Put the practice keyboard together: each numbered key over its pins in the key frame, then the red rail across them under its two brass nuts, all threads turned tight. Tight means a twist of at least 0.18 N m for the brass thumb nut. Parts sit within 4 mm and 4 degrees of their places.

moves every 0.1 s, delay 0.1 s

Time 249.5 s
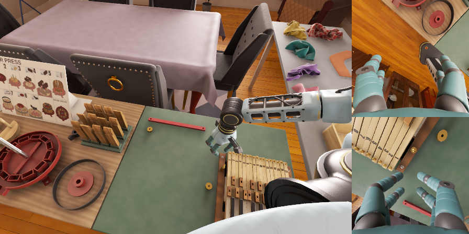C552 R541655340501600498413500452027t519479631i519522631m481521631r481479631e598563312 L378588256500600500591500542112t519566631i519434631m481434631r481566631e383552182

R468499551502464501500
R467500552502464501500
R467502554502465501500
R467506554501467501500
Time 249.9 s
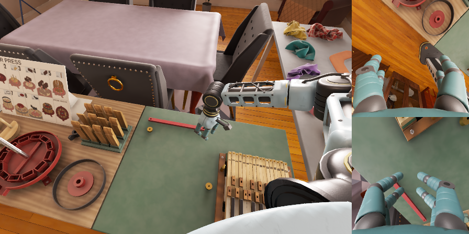C552 R529655358501600498441499419027t519478631i519522631m481521631r481479631e584568321 L378588256500600500591500542112t519566631i519434631m481434631r481566631e384552182

R470514549502471501500
R475524541502476501500
R483530528502483500500
R491532516502489500500
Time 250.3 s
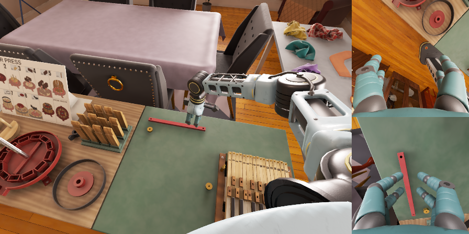C552 R519661375500600499471499404027t519478631i519522631m481521631r481479631e565574325 L378588256500600500591500542112t519566631i519434631m481434631r481566631e384552182

R498527506502494500500
R501520502
R502511500501499500500
hold
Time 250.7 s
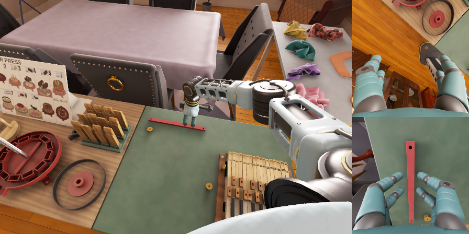C552 R517669378500600500479500402027t519478631i519522631m481521631r481479631e559578325 L378588256500600500591500542112t519566631i519434631m481434631r481566631e384552182

hold
hold
hold
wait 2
R502500499
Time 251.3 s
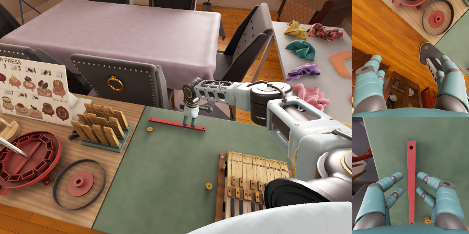C552 R517670378500600500479500402027t519478631i519522631m481521631r481479631e559578325 L378588256500600500591500542112t519566631i519434631m481434631r481566631e384552182

hold
hold
R501499499
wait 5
R500502498
R499506497
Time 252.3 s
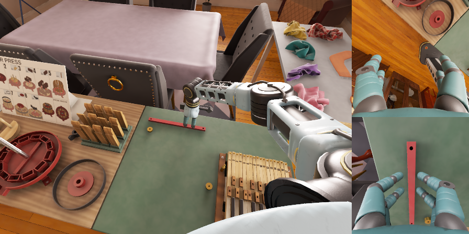C552 R517670378500600500479500402027t519478631i519522631m481521631r481479631e559578324 L378588256500600500591500542112t519566631i519434631m481434631r481566631e384552182

R499510497e492502499
R500512497
R501513499
R501513499
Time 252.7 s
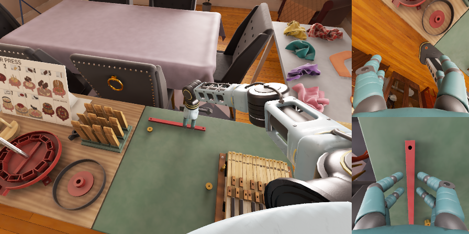C552 R517673377500600500479500402027t519478631i519522631m481521631r481479631e556579324 L378588256500600500591500542112t519566631i519434631m481434631r481566631e384552182

R501511499
R501507499
hold
R501501499
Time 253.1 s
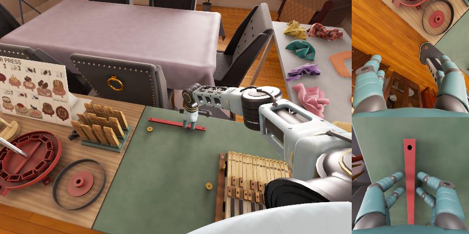C552 R517677377500600500479500402027t519479631i519522631m481521631r481479631e554581323 L378588256500600500591500542112t519566631i519434631m481434631r481566631e384552182

hold
Rt500505500i500495500m500495500r500505500
hold
Rt500506500r500506500
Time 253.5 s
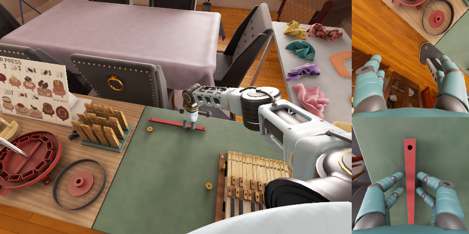C552 R517677377500600500479500402021t519481631i519519631m481519631r481481631e554581324 L378588256500600500591500542112t519566631i519434631m481434631r481566631e384552182

Rt500506500i500495500m500494500r500506500
Rt500506500i500495500m500495500r500506500
Rt500501500i500495500m500494500r500506500
Rt500504498i500495498m500494498r500505498
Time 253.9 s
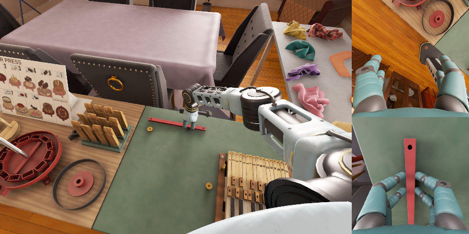C552 R517677377500600500479500402015t519485632i519516632m481516632r481485632e554581324 L378588256500600500591500542112t519566631i519434631m481434631r481566631e384552183

Rt500509496i500487494m500486494r500513494
Rt500515493i500479490m500478489r500521489
Rt500515493i500478489m500477488r500523488
Rm500478489r500522489
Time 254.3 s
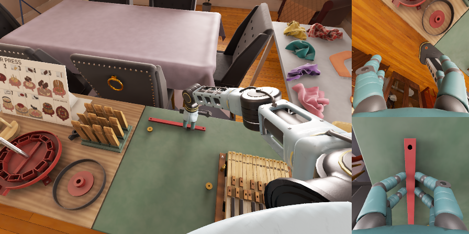C552 R517677377500600500479500402012t519486630i519515631m481515631r481486631e554581323 L378588256500600500591500542112t519566631i519434631m481434631r481566631e384552182

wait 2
R501492499t500514494
R502483499
R505468497
R511457491
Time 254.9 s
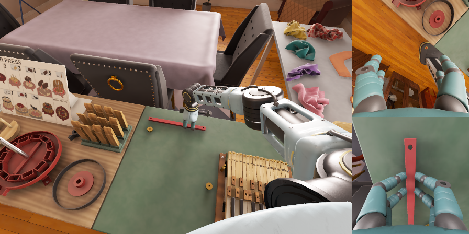C552 R517674377500600500479500402012t519487630i519515631m481515631r481486631e558579324 L378588256500600500591500542112t519566631i519434631m481434631r481566631e384552182

R524453479
R538456467
R551470457e570472482
R558483451
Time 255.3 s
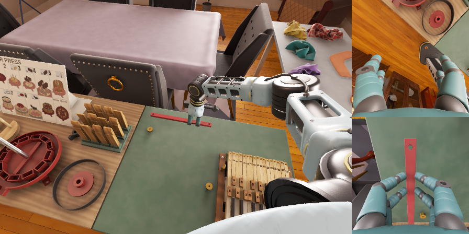C552 R528658368500600501479501402012t519487630i519515631m481515631r481487631e580569322 L378588256500600500591500542112t519566631i519434631m481434631r481566631e384552182

R561493447
R561497446
R561498446
R561498447
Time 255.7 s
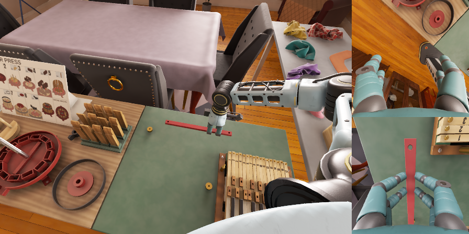C552 R545656353500600501479501402012t519487630i519515631m481515631r481487631e600561310 L378588256500600500591500542112t519566631i519434631m481434631r481566631e383552182

R562498446499501500500
R562498446
R561498446
R560498447
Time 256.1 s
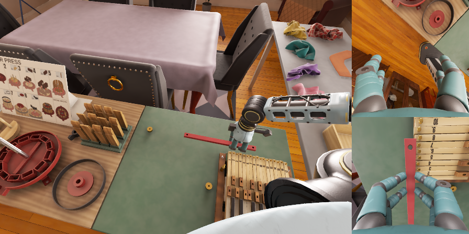C552 R569655333500600501478501402012t519487630i519515631m481515631r481487631e614552293 L378588256500600500591500542112t519566631i519434631m481434631r481566631e383552183

R557498451e518471451
R552498455
R544499461
R537499467
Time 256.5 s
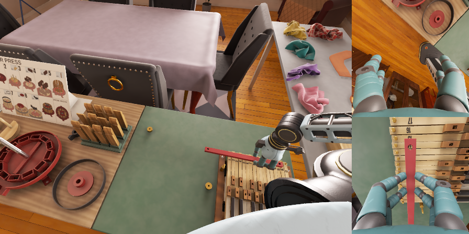C552 R585655319500600501478501402012t519487630i519515631m481515631r481487631e619542278 L378588257500600500591500542112t519566631i519434631m481434631r481566631e383552183

R529499474
R523499480
R516499486
R511499491
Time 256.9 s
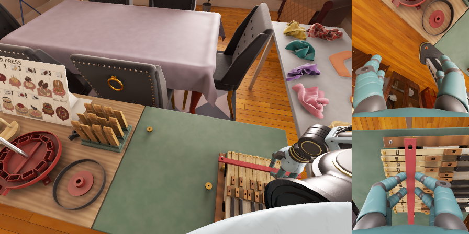C552 R595655311500600500478500402012t519487630i519515631m481515631r481487631e619537272 L378588257500600500591500542112t519566631i519434631m481434631r481566631e383552183

hold
hold
R501500499
hold
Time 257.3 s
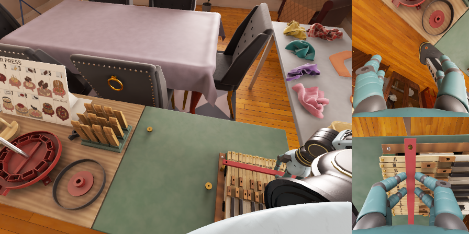C552 R597655309500600500478500402012t519487630i519515631m481515631r481487631e619537271 L378588257500600500591500542112t519566631i519434631m481434631r481566631e383552183

R500500499
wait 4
R499500499
hold
hold
hold
